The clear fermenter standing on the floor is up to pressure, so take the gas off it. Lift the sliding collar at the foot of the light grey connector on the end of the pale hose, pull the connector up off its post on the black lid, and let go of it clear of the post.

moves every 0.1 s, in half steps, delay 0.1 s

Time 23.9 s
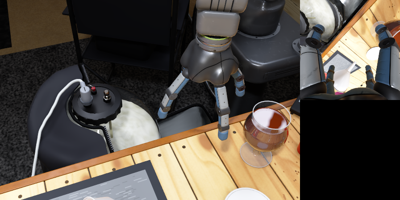C547 R527630370500600500535500406150t500414647i586500647m500586647r414500647e543565460

hold
R487502508500504500500t500505500i495500500m500495500r505500500
R469502519500510500500
R440506535500520500500t500510500i490500500m500490500r510500500
R416508550500528500500t500504501i493500502m500493502r507500502
R398512562500534500500t500515503i477500504m500477504r523500504
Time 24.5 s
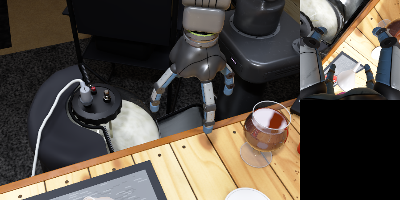C547 R518631375500600500524500403137t500423647i576500647m500576647r424500647e541564464

R393512565500536500500t500500499i498500499m500498499r502500499
R390516566500538500500t500504499i497500498m500497498r503500498
R391518564500538500500t500504498i499500497m500499497r501500497
R391524564500538500500t500509499i493500498m500493498r507500498
R394526564500536500500t500510499i490500499m500490499r510500499
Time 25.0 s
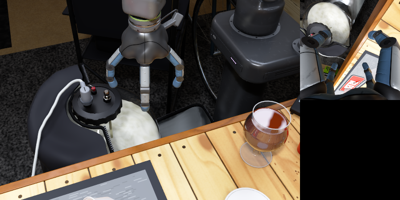C547 R490636392500600500492500400113t500435647i564500647m500564647r436500647e536566471

R394532564500536500500t500510500i489500500m500489500r511500500
R397536563500536500500t500508500i489500500m500489500r511500500
R398544562502536501500t500506500i488500500m500488500r512500500
R400550558502536501500t500506500i490500500m500490500r510500500
R411556554500538500500t500506500i488500500m500488500r512500500
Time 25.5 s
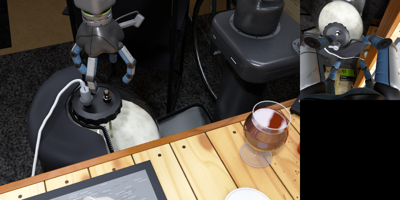C547 R469644405500600500467500406088t500445647i549500646m500549646r451500647e528572474

R425556545500538500500t500508500i495500500m500495500r505500500
R446550533500532500500t500512500i495500500m500495500r505500500
R461540523500526500500t500504500i494500499m500494499r506500499
R477526515499516502500t500515496i474500492m500474492r526500492
Rt500503500i498500500m500498500r502500500
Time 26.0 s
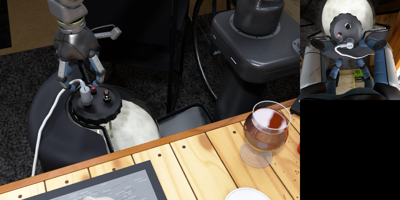C547 R457655413500600500445500417052t500461645i530500643m500530643r470500643e523578475

R496504502502502501500t500511498i490500498m500490498r510500498
Rt500497502i512500504m500512504r488500504
Ri508500502m500508502r492500502
hold
Rt500500501i501500500m500501500r499500500
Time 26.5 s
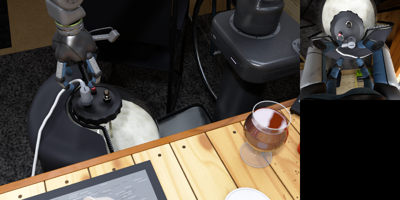C547 R456655413500600500445500417062t500460647i539500646m500539646r461500647e522579474

R504506498t500503499i496500499m500496499r504500499
R508518496t500507498i490500498m500490498r510500498
R509534494t500502499i499500500m500499500r501500500
R508550496t500509498i489500497m500489497r511500497
R507558498t500500501i502500501m500502501r498500501
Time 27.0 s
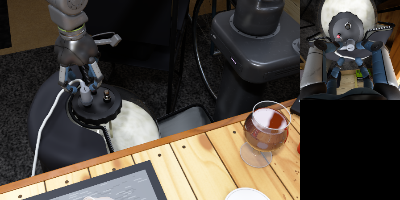C547 R458661412500600500445500417046t500468645i530500645m500530645r470500645e522579474

R503560500t500503500i493500499m500493499r507500499
R501554498t500496502i506500502m500506502r494500502
R500548500
R500538500
R500528500t500499500
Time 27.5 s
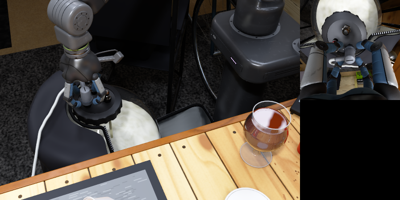C547 R458672412500600501445501417053t500465647i534500646m500534646r466500646e520583474

R500516500i501500500m500501500r499500500
hold
hold
hold
Rt500504500i497500500m500497500r503500500
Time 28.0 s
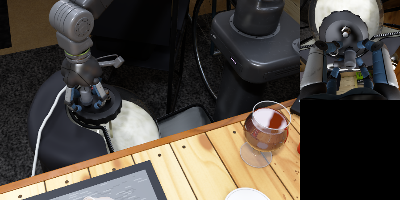C547 R458674412500600500445500417054t500465647i535500646m500535646r465500646e519583473

Rt500509500i491500500m500491500r509500500
Rt500512500i488500500m500488500r512500500
Rt500512500i488500500m500488500r512500500
Rt500512500i488500500m500488500r512500500
Rt500504498i494500497m500494497r507500497
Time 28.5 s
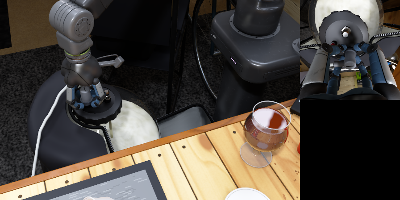C547 R458674412500600500445500417030t500478648i523500647m500524647r476500647e519583474

Rt500517490i476500486m500475485r525500485
Rt500529480i462500471m500460470r540500470
Rt500524484i467500478m499466477r534500477
R501496498t500526484i465501476m499463475r536499475
R501492498t500528481i461501471m498459470r540499470
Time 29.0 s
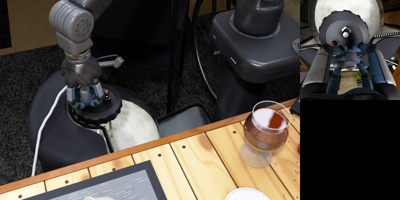C547 R458674412500600501445501417026t500480645i521500645m501522646r478501645e519584474

R501488498t500531478i458501467m499456465r543499466
R501486498
R500482497m498456465
R500478497r543498466
R500472497
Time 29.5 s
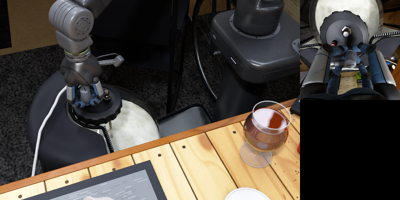C547 R458673412500600501445501417026t500480645i521500645m501522645r478501645e520583474

R500464497t500529481i461500470m499459470r540499470
R500454497t500523486i467500478m499465477r534499477
R500468503t500517490i475499485m501473484r527500484
R500472503t500512494i483499491m501481490r519501490
R499474502t500510496i487499494m501484493r516501493
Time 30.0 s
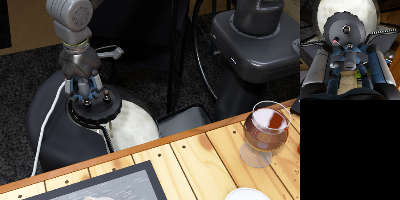C547 R458666412500600500445500417027t500479645i521500645m500522646r478500646e521581474

R499478502t500511495i485499493m501483492r517501492
R500482500t500513494i482499491m500481490r519500490
R500490500t500514493i481500491m500480490r520500490
Rt500513493i482500491m500481490r519500490
Rt500513494i483500492m500482491r518500491
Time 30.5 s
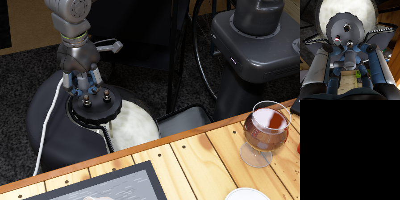C547 R458662412500600500445500417028t500479646i521499645m501522646r478500646e522580474

hold
hold
hold
hold
hold
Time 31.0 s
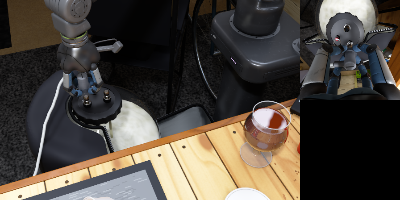C547 R458662412500600500445500417028t500479646i521499645m501522646r478500646e522580474

R505496506499484504500t500513493i482500491m499481491r519500490
R509494514499464509500t500514493i481500491m499480490r520500490
R516488526497436515500i480500490r521500489e521460550
R523488537497416520500e529450566
R530486547498404523500
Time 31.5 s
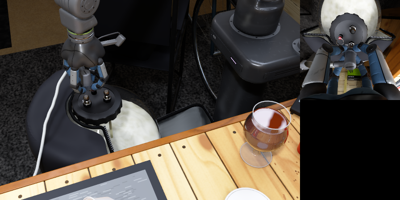C547 R460661416492600498476496403027t500479646i521500645m500522646r478500646e525573482

R537486554498402523500
R541488562496400522500
R543492566496400522500
R544498569497400525500
R542504568497400525500
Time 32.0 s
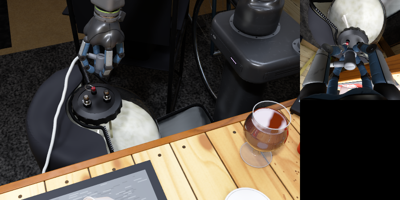C547 R469659429480597484553497415027t500479646i521500645m500522646r478500646e538561501

R538512563498402523500e532502605
R533520556497406520500
R527534547497422518500
R522548538498440513500
R516564526499466509500
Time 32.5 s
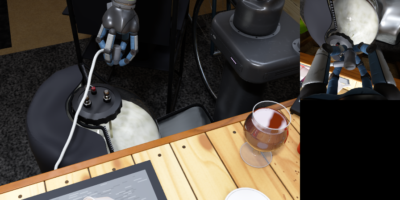C547 R477665441481593469594508467027t500479646i521500645m500522646r478500646e542565523

R510576517
R507586508
R503588502i481499490m501480489r521501489
R502582501
R499570502
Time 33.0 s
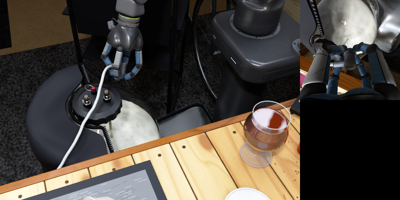C547 R478685443482593467596509473027t500479646i521500645m501522645r478500646e535571522

R499552502
R500536500
R500518500t500510495i487499494m500487494r514501493
hold
hold
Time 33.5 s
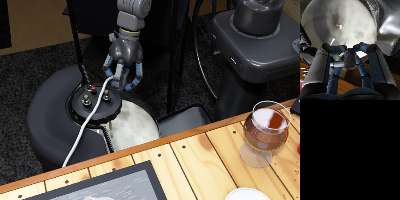C547 R478691443481593467596510473028t500479646i522500645m501523645r478500646e531573519

hold
Rt500505498i493500497m500493497r507500497
R500500500500498500500t500500501i499500500m500499500r501500500
Rt500499500i501500500m500501500r499500500
Rt500499500i501500500m500501500r499500500
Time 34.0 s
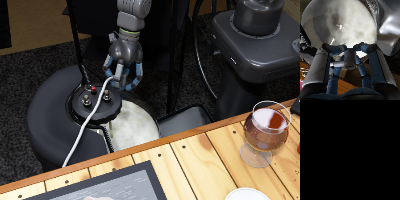C547 R478691443482593467596510473031t500477647i523500646m500524646r476500646e531574520

Rt500499499
hold
R500498500t500495500i504500500m500504500r496500500
R502496501t500494500i506500500m500506500r493500500
R500494503i506500500r494500500
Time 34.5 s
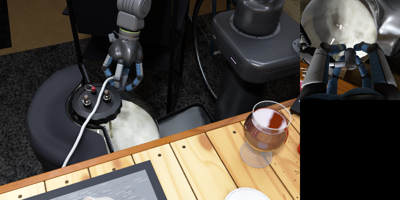C547 R478691443482593467596510473039t500473646i526500646m500528646r472500646e531573520

R502492504t500493501i508500501m500507501r493500501
R502488504
R504486505t500494500i506500500m500505500r495500500
R504478508t500496500i505500500m500504500r496500500
R506470509t500496500i505500500m500504500r496500500
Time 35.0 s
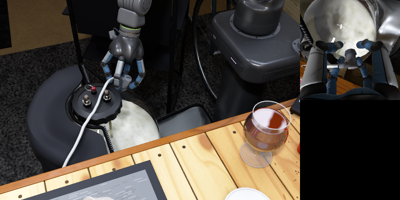C547 R479688444482593467596510473055t500464646i535500646m500535646r465500647e533572522

R506456512t500496500i505500500m500505500r496500500
R508444513t500495500i505500500m500505500r495500500
R507432515t500496500i505500500m500505500r495500500
R506422512t500494500i507500500m500507500r493500500
R506418509i505500500m500505500r495500500
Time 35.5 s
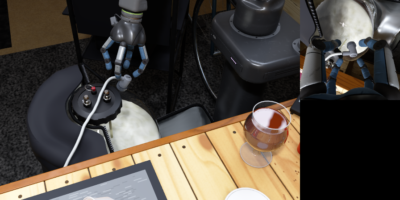C547 R480675447481593467596510473069t500458647i542500646m500542647r458500647e542568527

R504420508t500491500i508500500m500509500r491500500
R502430504t500496500i504500500m500504500r496500500
R500444503t500492500i508500500m500508500r492500500
R500458500t500497500i504500500m500504500r496500500
R500474500t500492500i508500500m500508500r492500500
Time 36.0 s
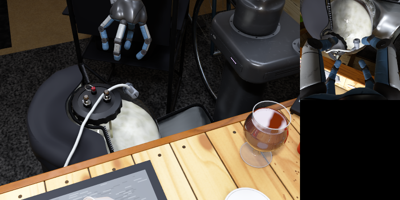C547 R481659448482593467596510473088t500448647i552500646m500552647r448500647e550564530

R500484500i507500500m500506500r493500500
Rm500505500r495500500
hold
Ri501500500
hold
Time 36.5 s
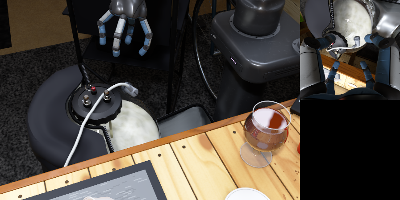C547 R481658448482593467596510473099t500442647i558500646m500557647r443500647e550564531

hold
hold
hold
hold
hold
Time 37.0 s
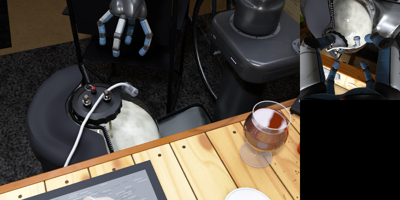C547 R481658448482593467596510473099t500442647i558500646m500557647r443500647e550564531

hold
hold
hold
hold
hold
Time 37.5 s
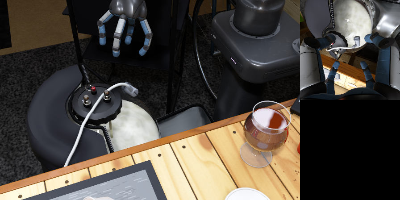C547 R481658448482593467596510473099t500442647i558500646m500557647r443500647e550564531

hold
hold
hold
hold
hold
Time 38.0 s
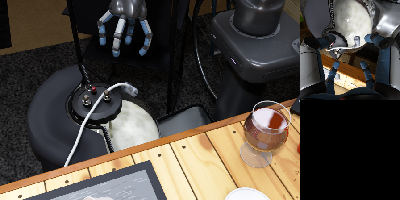C547 R481658448482593467596510473099t500442647i558500646m500557647r443500647e550564531

done
